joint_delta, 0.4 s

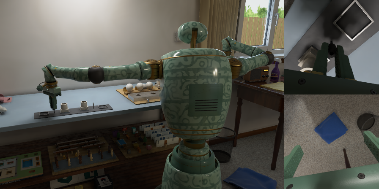R joints 126 73 -90 113 -126 133 -107, 455 -369 176, 0 0 -100, 99 17 0, 110. L joints 110 110 -93 52 124 -109 -69, 167 804 45, 1 0 -100, 72 70 0, 14. Torso joints 187. Base. Camera -1247 481 522, 95 -13 -28, -13 -99 1

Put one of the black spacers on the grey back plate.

L501502496503500504500486 B500500500
